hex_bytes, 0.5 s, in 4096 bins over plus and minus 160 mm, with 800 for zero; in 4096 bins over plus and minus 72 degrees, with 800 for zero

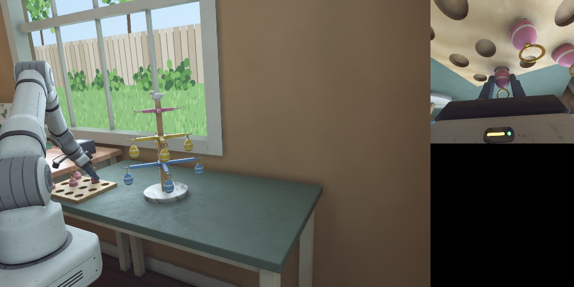R -563 440 1280, 35 89 30, -65 0 76, 34. Camera 487, -1 24 97, 100 5 0

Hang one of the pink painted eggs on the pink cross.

6115E64F68718128D2BBC
